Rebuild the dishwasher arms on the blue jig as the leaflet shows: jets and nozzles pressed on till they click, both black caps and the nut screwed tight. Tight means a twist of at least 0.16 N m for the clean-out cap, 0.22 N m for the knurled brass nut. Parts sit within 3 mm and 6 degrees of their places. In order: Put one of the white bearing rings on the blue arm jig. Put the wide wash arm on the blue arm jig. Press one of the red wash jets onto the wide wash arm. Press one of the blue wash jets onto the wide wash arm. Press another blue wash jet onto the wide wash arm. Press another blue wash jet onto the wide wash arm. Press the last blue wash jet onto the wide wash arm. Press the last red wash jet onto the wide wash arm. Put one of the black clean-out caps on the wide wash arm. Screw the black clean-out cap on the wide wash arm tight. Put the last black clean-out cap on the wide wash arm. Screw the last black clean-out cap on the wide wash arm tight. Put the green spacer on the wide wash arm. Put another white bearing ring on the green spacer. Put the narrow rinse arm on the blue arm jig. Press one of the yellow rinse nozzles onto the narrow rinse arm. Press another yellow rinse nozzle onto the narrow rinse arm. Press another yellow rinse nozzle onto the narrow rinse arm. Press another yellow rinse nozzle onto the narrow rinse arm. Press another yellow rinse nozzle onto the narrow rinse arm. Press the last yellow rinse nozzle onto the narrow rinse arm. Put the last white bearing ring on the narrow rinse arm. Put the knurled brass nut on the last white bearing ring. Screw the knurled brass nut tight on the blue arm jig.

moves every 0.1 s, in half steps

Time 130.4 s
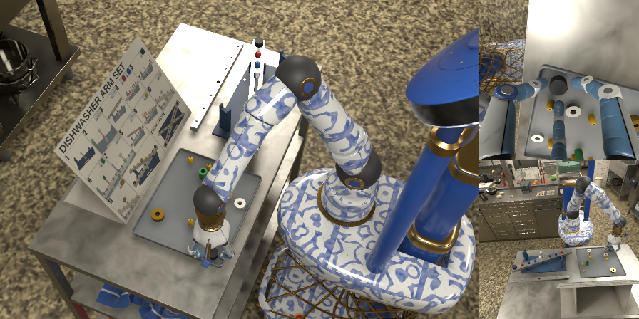C555 R492832409501600500420501560042t500471647i525514647m475514647e537717451

hold
hold
R500500500t500503500i497498500m503498500
Rt500505500i495497500m504498500
Rt500505500m504498500
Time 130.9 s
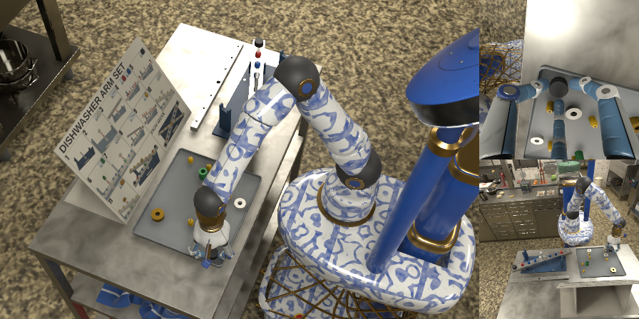C555 R492833409500600500420501560035t500475647i522512647m478513647e537717451

Rt500505500i495497500m504498500
Rt500502500i498499500m504498500
Rt500499500i499500499m504498500
Rm504497500
Rm504497500
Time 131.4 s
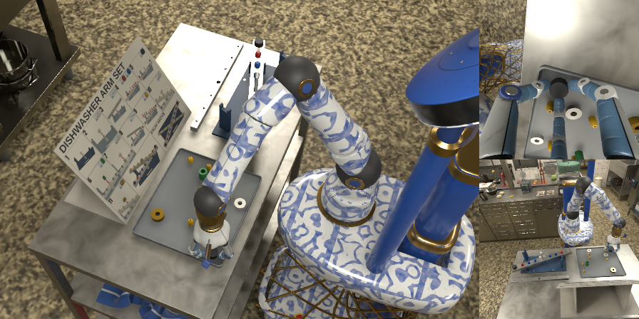C555 R492833409500600500420501560030t500476647i520512647m483510647e537717451

Rm504497500
Rm505498500
Rm505498500
Rt500506498i494496498m506497497
Rt500512495i486492494m513492492
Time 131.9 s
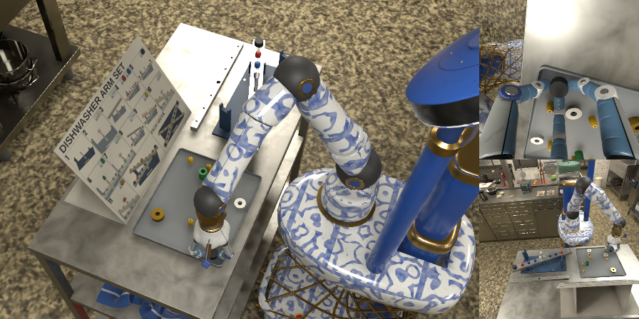C555 R492833409500600500420501560025t500476647i520512646m488507647e537717451

Rt500517493i480489490m517490488
Ri482489490
Rt500515494
hold
Rm515491491
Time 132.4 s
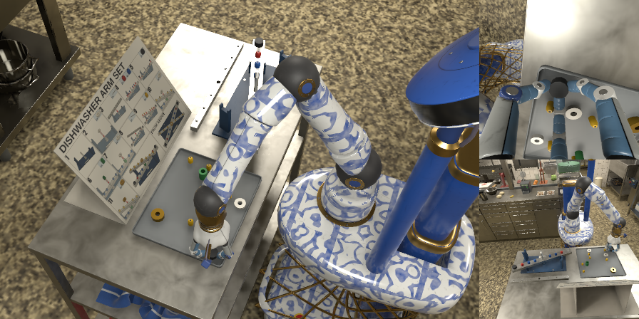C555 R492833409500600500420501560022t500477646i518511646m489507645e537717451

hold
R502496501
R501480505
R504466514500496500500
R508462526500482500500
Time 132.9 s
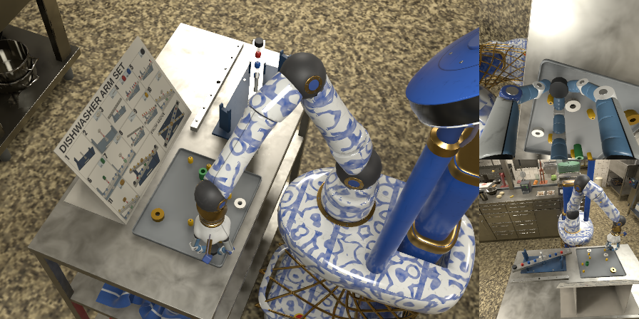C555 R493828411500600500418500558022t500477646i518511646m489507645e540715452

R514466536500470500500
R513472540500464500500t500517492i481487489m517489489
R513478540500462500500t500519491i479486487m519488487
R514482539501462498500t500521490i477484485m521487485
R514484539501462498500t500521489
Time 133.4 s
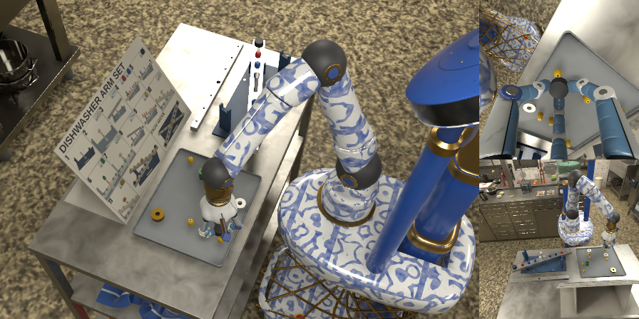C555 R497822421500600500404500528022t500477646i518511645m489506645e550711456

R513484538500462500500e527492521
R511486537500464500500
R512488535500464500500
R512488535500462500500
R512488535500462500500
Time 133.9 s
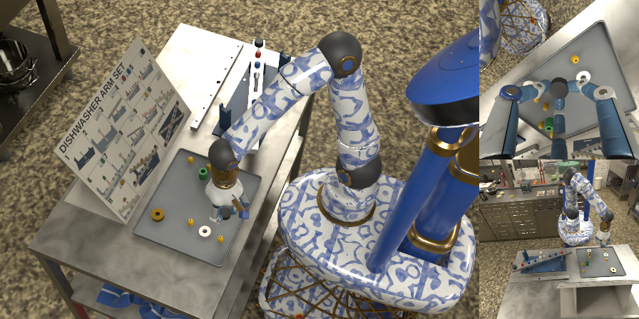C555 R500818431500600500400500493021t500478646i518511645m489507645e558708460

R512488535501462498500
R512490535501462498500
R513490533500464500500
R513490533500464500500
R511490532500462500500
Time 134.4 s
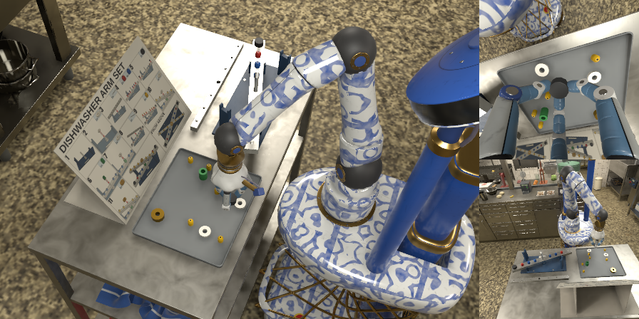C555 R503816440500600500408500460021t500478646i518511645m489507645e566707462

R510490534500462500500e521502524
R510490534500462500500e520504530
R511490532500464500500e521506531
R512492530500464500500e520508533
R511492532502462501500e520510537
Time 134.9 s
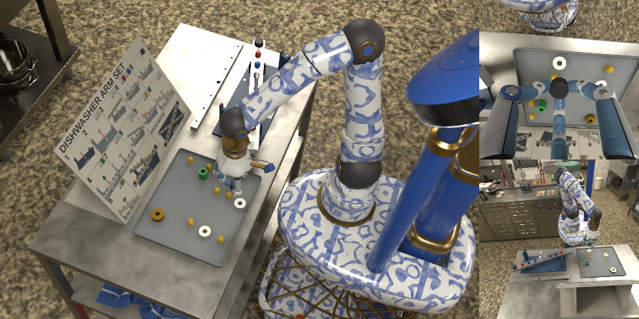C555 R506813448500600499425499434021t500478646i518511645m489507645e572708470

R511490532503462499500i478483485m520486486
R511490532501464498500
R513492533500464500500
R512492535500462500500
R511490532500462500500
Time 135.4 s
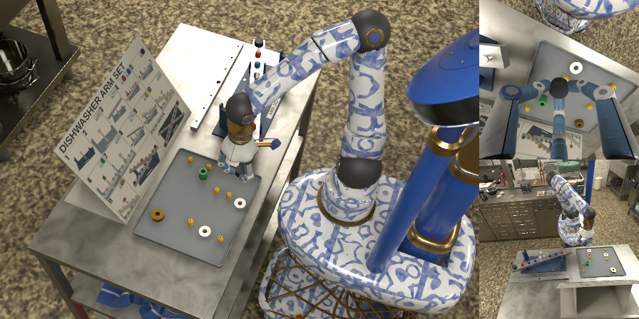C555 R509811457500600500455500410021t500478646i518511645m489506645e577712482

R511490532500464500500
R512492535501464498500
R512492535503462499500
R512492535502462501500
R512490535500462500500
